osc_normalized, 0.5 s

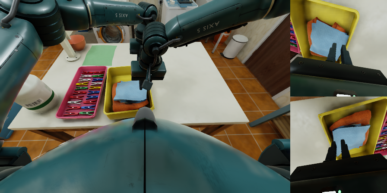R 393 4 1013, 12 14 -98, -14 98 12, 15. L 519 18 1008, -15 11 -98, 10 -99 -13, 15. Base. Head 0 55. Camera 101 0 1356, 57 0 -82, 0 -100 0

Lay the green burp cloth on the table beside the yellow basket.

[0.000, -0.014, 0.009, 0.000, 0.000, 0.000, 0.24, 0.005, 0.034, 0.030, -0.015, -0.015, 0.000, -0.21, 0.000, 0.000, 0.000, 0.000, 0.000]
